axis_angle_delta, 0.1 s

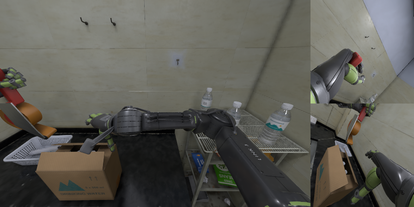R 481 115 1163, 31 29 -91, 68 61 42, 96, tips 15 -31 112, 21 124 112, 4 124 113, -13 125 110, -29 120 89. L 601 348 1403, 4 -97 23, -94 -12 -32, 0, tips 2 -20 123, 19 -31 90, 6 -38 66, -9 -33 63, -20 -33 61. Base. Head -14 26. Camera 120 -28 1467, 87 -21 -44, -23 -97 0

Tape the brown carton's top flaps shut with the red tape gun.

right position: -0.5 0.8 0.1; rotation: -0.81 -0.58 0.03 0.4; thumb: 0.0 0.0 0.0; index: 0.0 0.0 0.0; middle: 0.0 -0.1 0.0; ring: 0.0 0.0 0.0; little: 0.0 0.0 0.0
left position: -0.5 0.9 0.1; rotation: 0.89 -0.41 0.20 0.4; thumb: 0.0 -0.1 0.0; index: 0.0 0.0 0.0; middle: 0.0 -0.2 -0.5; ring: 0.0 -0.3 -0.6; little: 0.1 -0.1 -0.4
base: -2.3 4.2 -1.8
